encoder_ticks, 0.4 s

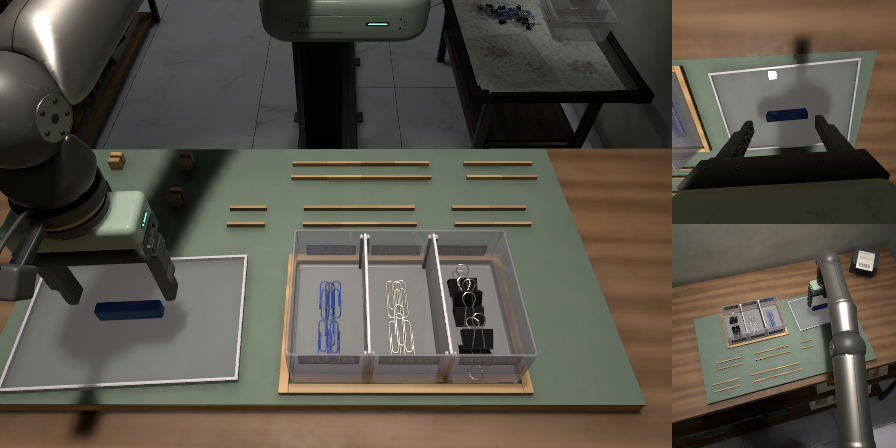R joints 15 70 3 32 -3 78 -16, 747 -182 86, 0 0 -100, 4 -100 0, 88. Torso joints 518. Camera 1021 41 519, -64 0 -77, 0 100 0
2222,2840,2082,2412,2018,2940,1863,88,518

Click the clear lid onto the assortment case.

2223,2847,2079,2416,2015,2927,1858,88,518
